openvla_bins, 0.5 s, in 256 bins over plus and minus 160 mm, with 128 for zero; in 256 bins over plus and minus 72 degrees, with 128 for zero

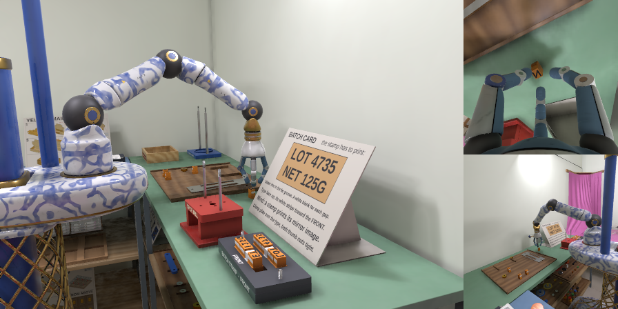R 80 95 1424, 3 98 18, 84 7 -54, 35, tips 0 -25 147, 22 12 147, -22 12 147. Base. Camera 422, -3 -98 -18

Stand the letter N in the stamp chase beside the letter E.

129 152 133 128 128 128 62 128 128 128 128 128 128 128 128 128 128 128 128
